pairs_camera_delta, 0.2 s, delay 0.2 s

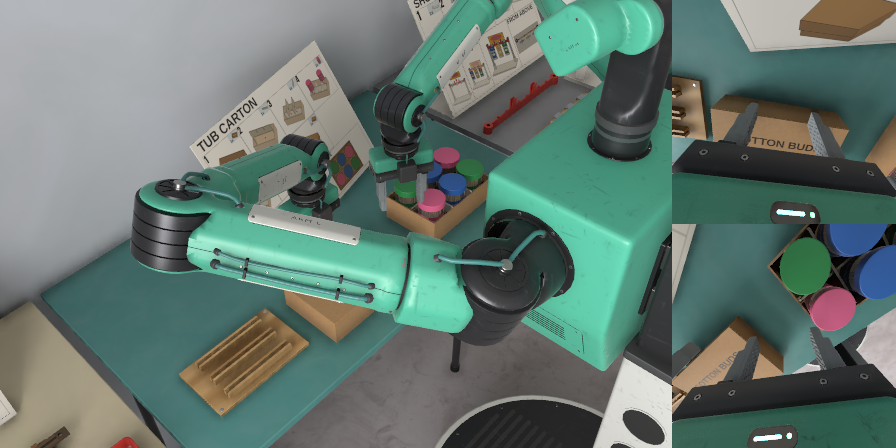R 126 -48 1374, 7 73 68, 97 -22 13, 64. L -42 39 1355, 7 73 68, 70 -52 48, 64. Base. Camera 1028, -7 -73 -68

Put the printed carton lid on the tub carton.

R: position x=-22 y=+78 z=-66 rotation rx=-1.0 ry=-11.8 rz=-10.9 | L: position x=+0 y=+0 z=+0 | base forward=+0 left=+0 turn_left=+0.0
